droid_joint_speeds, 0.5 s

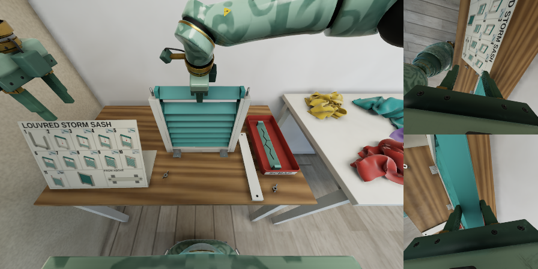R joints 128 7 -112 88 -109 81 -34, 565 6 1062, 43 1 -90, 90 0 43, 42. L joints 139 66 -107 112 -114 128 -90, 415 336 1122, 0 0 -100, 100 0 0, 53. Torso joints 290. Base. Head 0 50. Camera 163 0 1321, 64 0 -77, 0 -100 0

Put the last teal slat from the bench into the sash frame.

[-0.11, -0.04, -0.05, -0.03, -0.03, -0.03, 0.05, 0.51, 0.00, 0.00, 0.00, 0.00, 0.00, 0.00, 0.00, 0.52, 0.000, 0.000, 0.000, 0.000, 0.00, 0.00]
